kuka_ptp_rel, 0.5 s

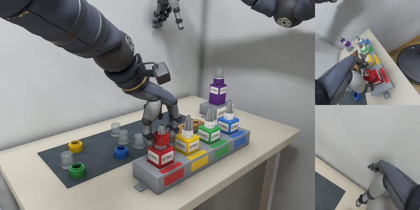R joints 64 26 -41 83 36 -89 32, 680 -189 314, 0 0 -100, 100 0 0, 96, tips 15 -12 123, 21 106 124, 4 106 125, -13 107 122, -28 104 102. L joints 82 51 -115 112 98 -32 -42, 399 124 106, 0 1 -100, 0 100 1, 44, tips 15 -17 124, 24 -76 125, 6 -76 126, -10 -41 64, -22 -40 57. Torso joints 827. Camera 20 504 374, 67 -66 -34, -70 -72 0

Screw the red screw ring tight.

R: PTP_REL {A1 0.00, A2 -0.01, A3 -0.03, A4 0.17, A5 -0.04, A6 -0.11, A7 0.11}
L: PTP_REL {A1 -10.40, A2 4.70, A3 8.45, A4 10.76, A5 -52.12, A6 -5.38, A7 67.60}
L: GRIP(44.2)
L: SET_ring({ring_x 0.0, ring_y 0.9, ring_z 1.3})
L: SET_little({little_x -0.6, little_y 0.0, little_z 1.4})
